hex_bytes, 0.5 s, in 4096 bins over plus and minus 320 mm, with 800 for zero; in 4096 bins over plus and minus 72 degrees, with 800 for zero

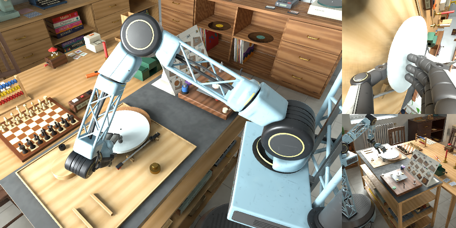R -272 833 703, 13 62 78, 10 -79 61, 37, tips 0 -32 176, 30 29 178, 0 28 178, -30 28 178. Base. Camera 1709, -1 67 74, 100 1 0

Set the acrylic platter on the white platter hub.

7FE82182B800800800C698008008008007EA8048007EE8038007EE803800800800
